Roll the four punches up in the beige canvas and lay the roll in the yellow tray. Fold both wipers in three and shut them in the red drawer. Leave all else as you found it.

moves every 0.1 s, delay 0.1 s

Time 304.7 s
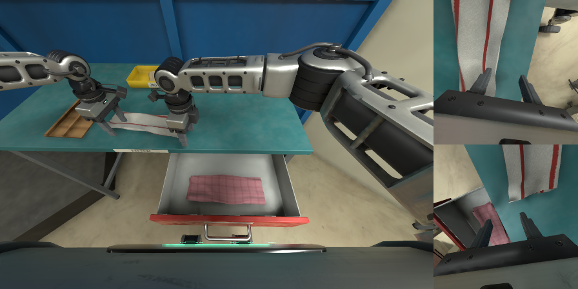C556 R473602327500600498518502598059e543537306 L409602338501600498482499402060e382523276 E500555

R476508512 L475508512
R478508511 L477507512
R480507509 L479506510
R483505508 L482505509
R490503505 L490503505
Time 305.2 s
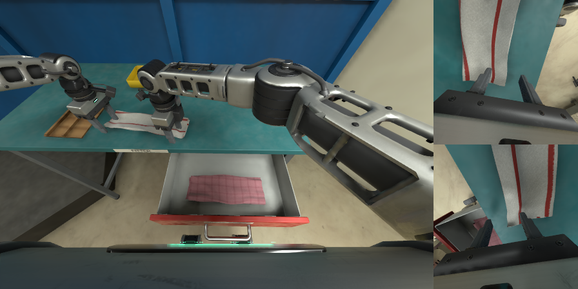C556 R461606332500600498518502598059e525541301 L396606345500600498482498402060e383526279 E500555

L497501502
hold
hold
R500506501 L500506500
R500512501499500500500 L500512500499500500500
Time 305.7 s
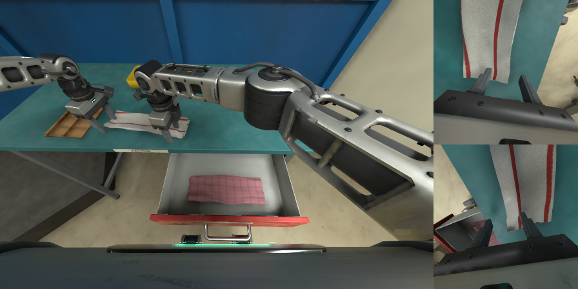C556 R459607333500600499518501598059e521541299 L395607346500600499482499402060e384527279 E500555

R500512500 L500512500
R500508500e499511497 L500507500
R500503498e502510499 L500503497
R500501495500499500500 L500501493500499500500
R500501493500498500500 L500501489500498500500
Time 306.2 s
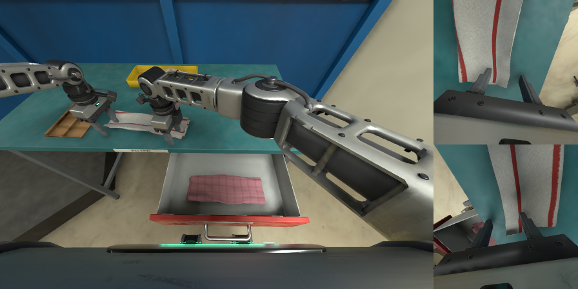C556 R459611333500600498518502598059e520545297 L395611345500600498482498402060e385529280 E500555

R501501491500498500500 L500501487500498500500e494494491
R502501490500498500500 L501501484499498500500e493495490
R501501489500498500500 L501501482499498500500
R501501488499497500500 L501501481500497500500
R501500486499497500500 L501501480500497500500
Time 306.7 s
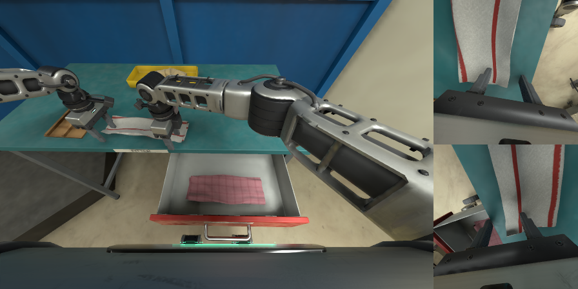C556 R460611328500600498514502599059e524546299 L395611337500600498486498401060e380527275 E500555

R502500486499497500500 L501501479499497500500
R502501486499497500500 L500501479499497500500
R502501486500497500500 L500501479499497500500
R502501486500497500500 L500501480499497500500
R501501487 L501501481499497500500
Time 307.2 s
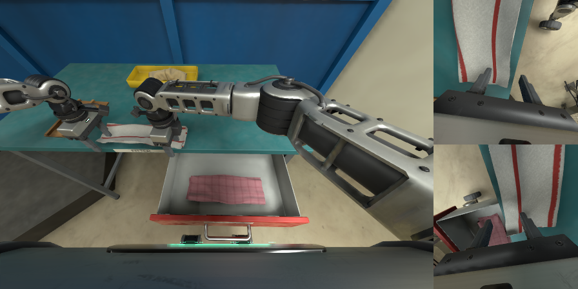C556 R461611321500600498508502600059e529547301 L395611326500600498491498400060e375527265 E500555

R501501488499498500500 L501501481
R501501489499498500500 L500501483500498500500
R501501490499498500500 L500501486500498500500
R501501492500498500500 L500501489499498500500
R501501495 L500501491
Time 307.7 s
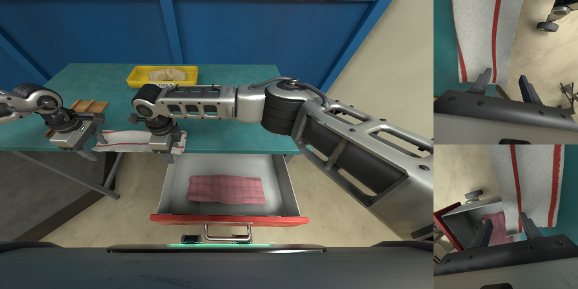C556 R461611315500600498505502600059e531548301 L396611318500600498495498400060e372528257 E500555

R500501497 L500501495
L500501498
hold
hold
hold
R500498499501499500503 L500498499502500499503
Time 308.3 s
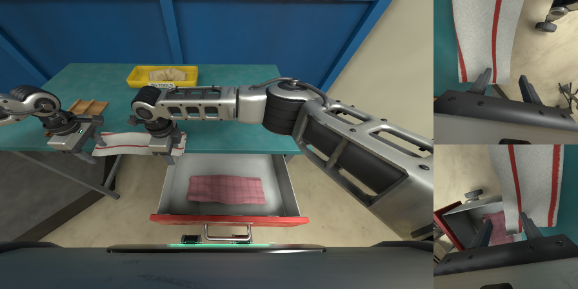C556 R461611314500600498504502600059e532548301 L396611316500600498496498400060e371529255 E500555

R500495499505499500504e502492503 L500496498505500499504
R500496499510500500500 L500497499510500500500
R500499499514500500500 L500500500514500500500
R500502500515500500500 L500502500516500500500
R500504501516500500504 L500504500516500500503
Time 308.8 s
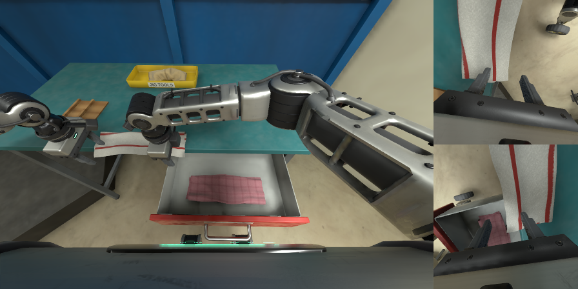C556 R461610313500599514503486599063e533545302 L396610315500599514496514401064e369530247 E500555

R500504501516500500500 L500504501516500500500
R500504502516500500500 L500504502516500500500
R500504502516500500500 L500504502516500500500
R500504502516500500503 L500504502516500499504
R500504503516500500500 L499504503516500499500
